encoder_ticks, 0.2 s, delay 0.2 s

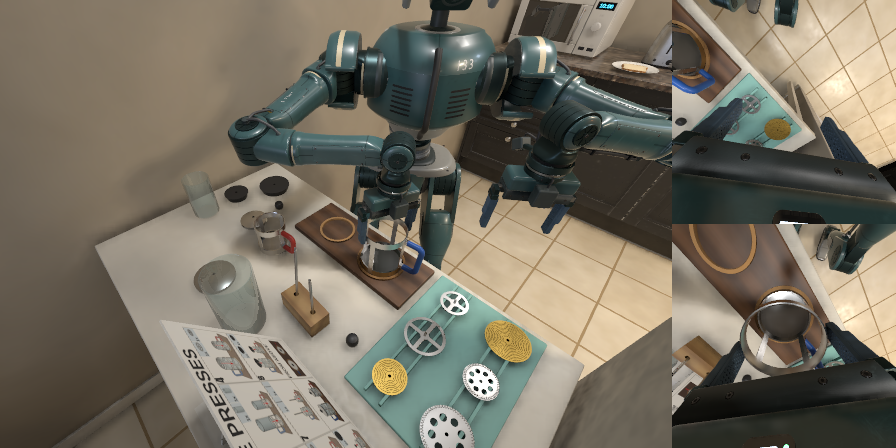R joints 77 30 -85 118 -101 95 -123, 355 -69 923, 0 -1 -100, -50 86 -1, 110. L joints 81 50 -72 122 -89 102 -109, 374 184 1002, 0 0 -100, 0 100 0, 110. Torso joints 399. Base. Camera 874 -104 1424, -72 -11 -68, -15 99 0
2926,2387,1082,3393,904,3124,651,110,2965,2620,1230,3441,1033,3213,812,110,399,0,0,2048

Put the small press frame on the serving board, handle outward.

2940,2386,1095,3397,925,3136,655,110,2965,2620,1230,3442,1033,3213,812,110,399,0,0,2048
